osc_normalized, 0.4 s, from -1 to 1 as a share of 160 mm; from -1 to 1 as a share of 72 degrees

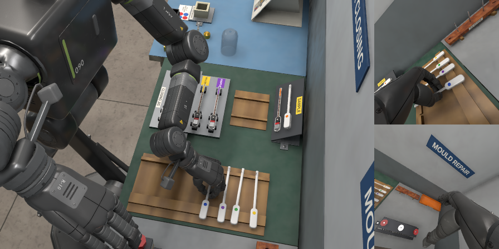R 310 -384 494, 0 0 -100, 100 0 0, 96, tips 15 -12 123, 21 106 124, 4 106 125, -13 107 122, -28 104 102. L 378 -27 15, 4 0 -100, -99 -16 -4, 4, tips 14 -37 125, 24 -55 125, 7 -56 125, -9 -40 59, -21 -39 54. Base. Camera 532 -590 1102, -22 56 -80, 93 36 0

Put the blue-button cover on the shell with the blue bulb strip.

[0.004, -0.001, -0.001, 0.000, 0.000, 0.000, -1.00, 0.000, 0.000, 0.000, 0.000, 0.000, 0.000, 0.000, 0.000, 0.000, 0.000, 0.000, 0.000, 0.000, 0.000, 0.000, -0.040, 0.063, 0.167, 0.000, 0.000, 0.000, 1.00, 0.006, -0.001, 0.005, 0.000, 0.000, 0.000, 0.000, 0.000, 0.000, -0.006, -0.006, -0.002, -0.002, -0.006, -0.005, 0.000, 0.000, 0.000]
